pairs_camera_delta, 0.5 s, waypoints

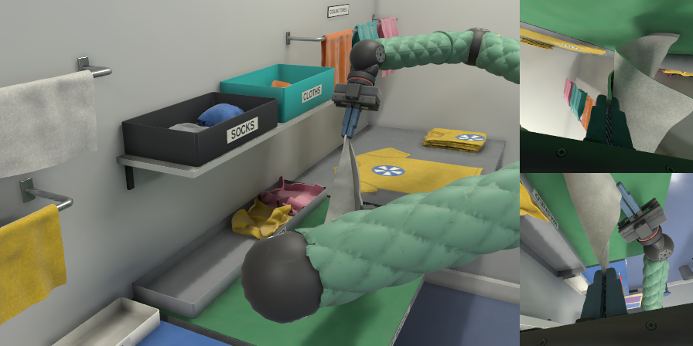R 216 -99 1322, -27 94 -19, 88 16 -46, 3. L 256 109 1356, 1 -14 99, -100 1 1, 3. Base. Camera 684, -1 -94 -34

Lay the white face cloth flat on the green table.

R: position x=+8 y=-3 z=+4 rotation rx=-1.5 ry=+14.4 rz=-2.9 grip=+1 | L: position x=-6 y=-3 z=-16 rotation rx=-1.5 ry=+8.2 rz=+2.5 grip=+1 | base forward=+0 left=+0 turn_left=+0.0
